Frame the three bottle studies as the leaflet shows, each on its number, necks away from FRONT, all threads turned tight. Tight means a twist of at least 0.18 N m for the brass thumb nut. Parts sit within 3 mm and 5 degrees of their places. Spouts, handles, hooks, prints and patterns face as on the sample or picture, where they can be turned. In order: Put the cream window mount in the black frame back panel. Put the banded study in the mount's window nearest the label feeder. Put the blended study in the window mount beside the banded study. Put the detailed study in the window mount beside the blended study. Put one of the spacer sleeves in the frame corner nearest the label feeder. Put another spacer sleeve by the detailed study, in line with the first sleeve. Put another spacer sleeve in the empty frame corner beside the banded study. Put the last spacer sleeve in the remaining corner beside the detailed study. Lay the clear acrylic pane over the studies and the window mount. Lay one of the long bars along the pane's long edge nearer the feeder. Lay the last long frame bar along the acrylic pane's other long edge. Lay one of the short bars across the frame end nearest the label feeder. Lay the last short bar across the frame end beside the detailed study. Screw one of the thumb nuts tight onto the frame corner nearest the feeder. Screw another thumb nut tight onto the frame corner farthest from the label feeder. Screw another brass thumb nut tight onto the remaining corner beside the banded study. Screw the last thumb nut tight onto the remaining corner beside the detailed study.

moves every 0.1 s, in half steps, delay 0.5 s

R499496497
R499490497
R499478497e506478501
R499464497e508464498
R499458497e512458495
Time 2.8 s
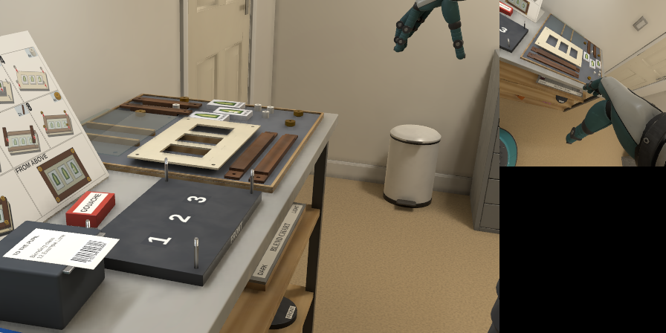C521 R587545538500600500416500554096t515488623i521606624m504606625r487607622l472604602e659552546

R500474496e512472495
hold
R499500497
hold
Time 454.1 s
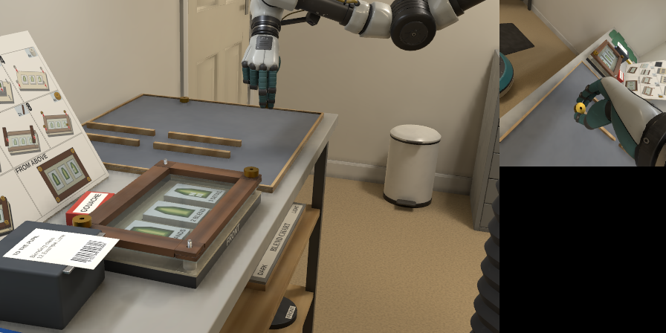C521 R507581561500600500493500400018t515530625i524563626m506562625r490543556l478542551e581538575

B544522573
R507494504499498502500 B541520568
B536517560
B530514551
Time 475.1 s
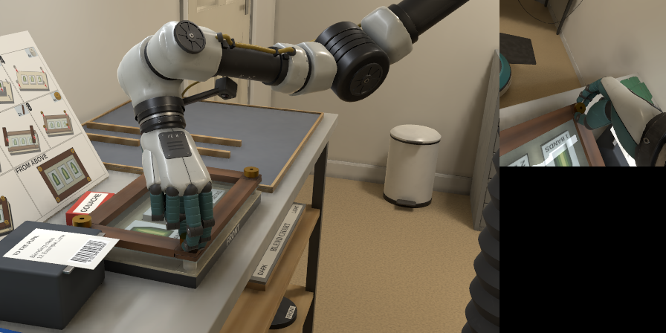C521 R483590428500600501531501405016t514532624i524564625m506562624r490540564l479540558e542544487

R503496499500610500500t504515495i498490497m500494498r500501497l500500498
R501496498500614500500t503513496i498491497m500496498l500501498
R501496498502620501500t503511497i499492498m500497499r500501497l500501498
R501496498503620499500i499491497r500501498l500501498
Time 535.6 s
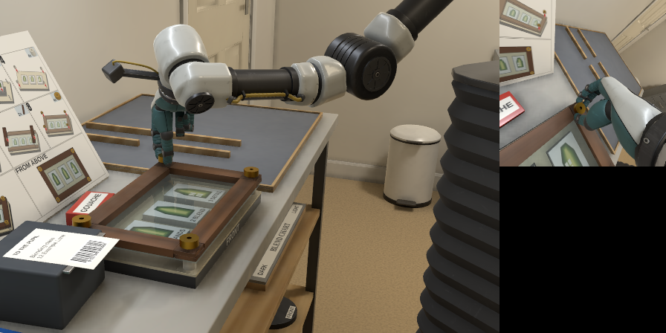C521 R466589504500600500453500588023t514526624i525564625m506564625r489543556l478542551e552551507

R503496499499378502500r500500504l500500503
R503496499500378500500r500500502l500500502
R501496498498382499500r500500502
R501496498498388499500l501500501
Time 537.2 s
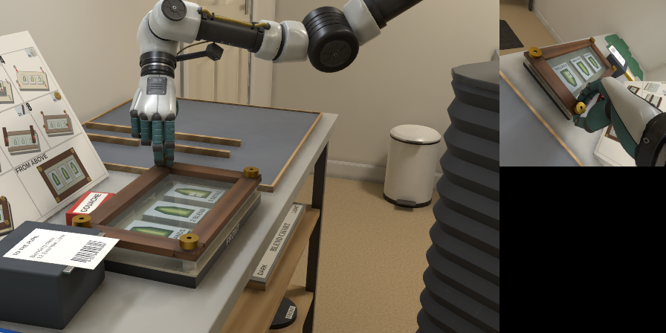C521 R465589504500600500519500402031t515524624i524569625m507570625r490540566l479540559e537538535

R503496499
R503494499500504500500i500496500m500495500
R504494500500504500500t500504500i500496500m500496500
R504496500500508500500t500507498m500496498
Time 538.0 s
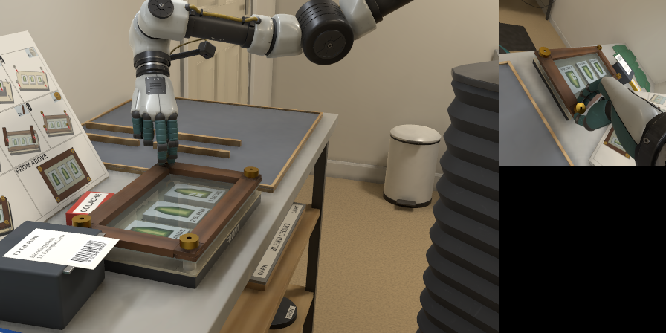C521 R466589504500600500519500402021t515529624i524564625m507565626r490540566l479540559e537537534

R503494499499596502500t502522492i498489496m499487495r500500497l501501498
R504496498500602500500t502520493i498490497m500488496l500500498
R504496498500604500500t501519494m500490496r500500497l500500498
R503496499500606500500l500500498
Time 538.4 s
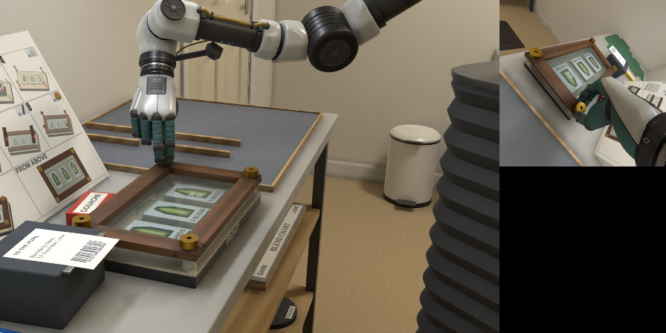C521 R466589504500600501492501400016t515532623i524563625m506563625r490540563l479540557e543544542

R503496499500612500500t502520493m500489495r500501497l500501498
R503496499500618500500t502518493i499491497m500490495l500501498
R500496500502620501500t501514496i499493498m500492497r500501498
R500496500502620501500t501515495r500501499l500501499
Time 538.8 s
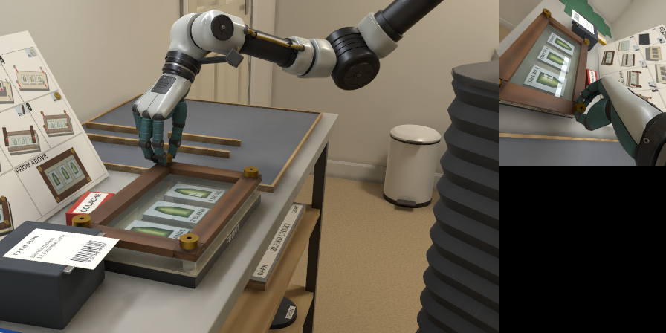C521 R466589504500600500426501433017t515532624i524563625m506563625r490540560l479540554e555554548

R502496501503622499500t502517494i498492497m500491496l500501499
R502496501503622499500t502518494r500501499
R502496501503620499500t501514495i498494498m500493497r500501499
R502494501503618499500t501513496r500501499
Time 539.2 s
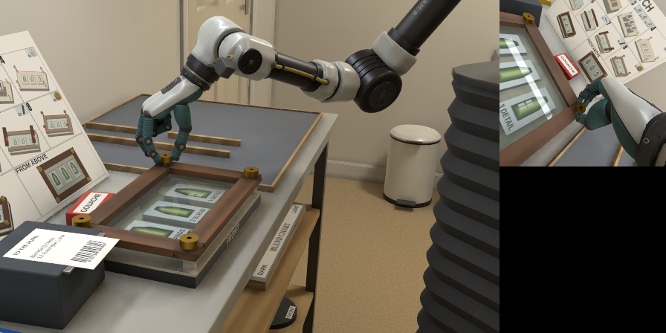C521 R466589504500600499400500505017t515531624i524563625m506563625r490541557l478541552e562562534

R502494501500614500500t501516495i499493498
R503494502500600500500t502520494i499492498m500491497
R503494502502562501500t502521493i498491497m500491496
Rt502519494i498492498m500491497
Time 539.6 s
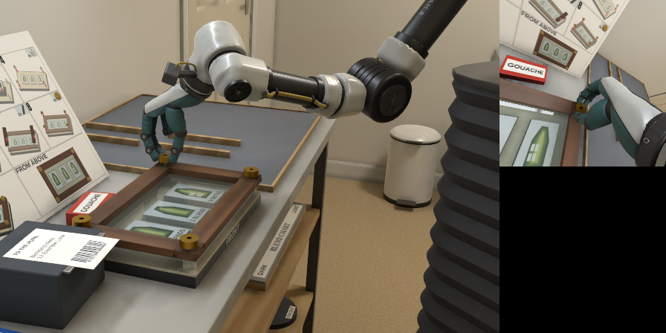C521 R466589504500600500435501576017t515531624i524563625m506563625r490542556l478542551e558558514

R505494503t502520493i498491497m500491496
Rt502521492m500490496
Rt502522492i498490497
R504496500500500500500t502521493i498491497m500491496
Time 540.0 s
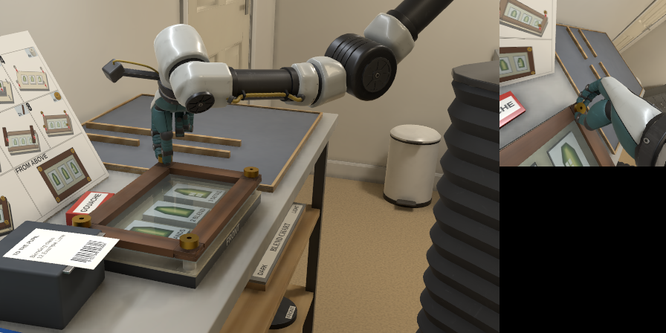C521 R466589504500600500486500599017t515531624i524562625m506563625r490543556l478542551e547545503

hold
hold
hold
hold
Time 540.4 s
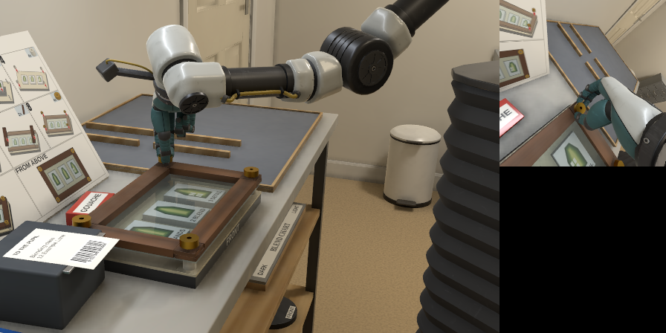C521 R466589504500600500486500599017t515531624i524563625m506562625r490543556l478542551e547544503

R503494502500496500500t501512496i499495498m500495498
R503494502500488500500t500501500i500499500m500499500
R503496502500456500500t500498500i500502500m500502500
R503496502497422501500t500496500i500504500m500504500
R503496502497394501500t499495500i500506500m500507500r500499502l500499501
R502496501500382500500t499495500r500499504l500498504
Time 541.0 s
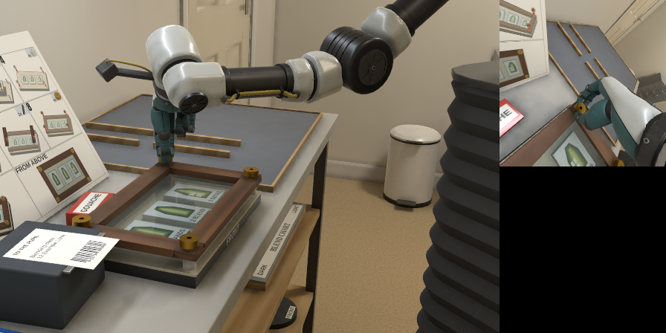C521 R466589504500600500486500599017t515531624i523563625m506562625r490543556l478542551e547544502

R503498499502378501500t499497500m500503500l501497504
R501498498499378502500t500499500r500499506l501499505
R504496498499376502500
R504494498497378501500r500500504l500500503
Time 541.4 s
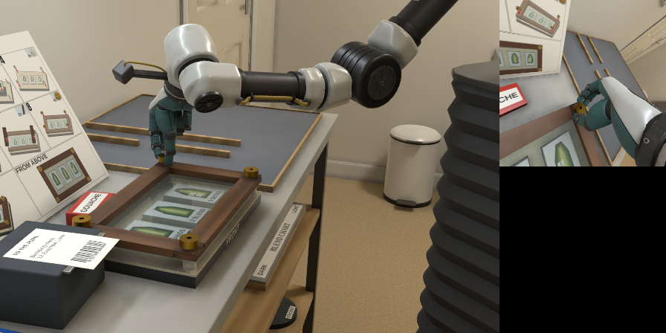C521 R466589504501600499436501577028t515525624i524568625m506568625r490542557l478541551e555555510

R504496498497378501500r500500502
R501496498497380501500r500500502l500500502
R503496499498388499500
R501494498498394499500
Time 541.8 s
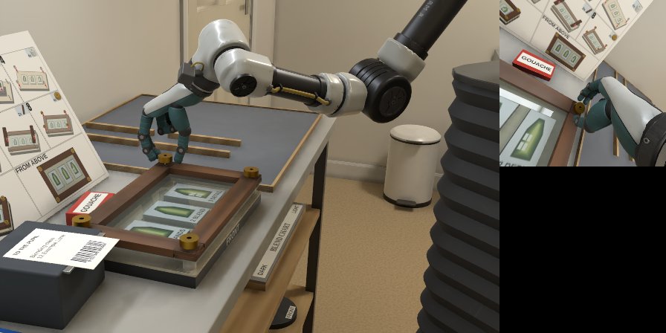C521 R466589504500600501400500506032t515523624i524570625m506570625r490541563l479540557e562562528

R501494498498396499500
R501496498497398501500
R501496498498400499500
R501494498498408499500
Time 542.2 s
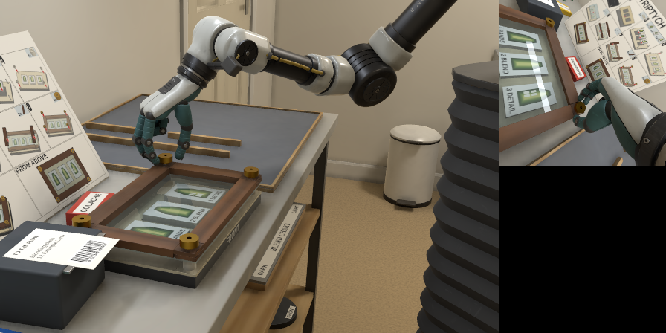C521 R466589504500600501420501440032t515523624i524570625m506570625r490541565l478539559e558557546

R502494497498416499500
R505494499498434499500
R505494499500464500500
hold
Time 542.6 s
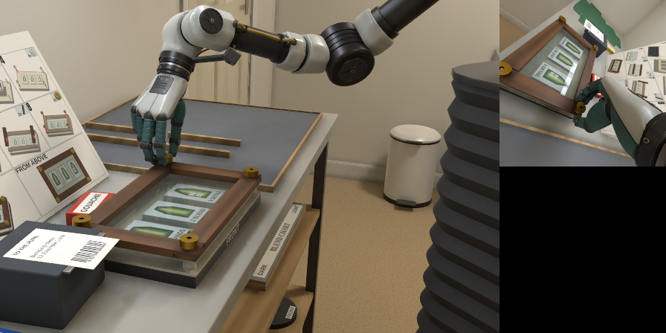C521 R466589505500600501476501403032t515523624i524570625m506570625r490541566l478539559e546547545

hold
hold
Rt500505500i500496500m500495500
R504498498500502500500
